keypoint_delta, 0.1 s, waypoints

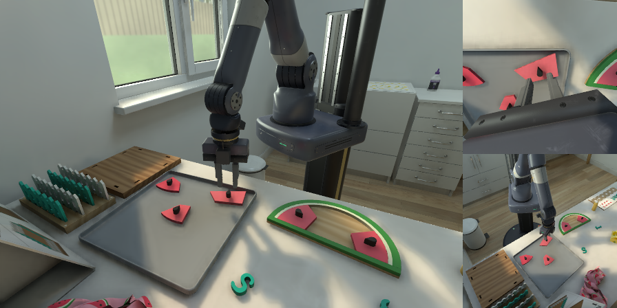R -22 348 538, 0 100 -1, 99 0 -16, 30. Base. Camera 1209, -2 44 90, 100 4 0

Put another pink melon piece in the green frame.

R501509499499500501499500502 B501500500
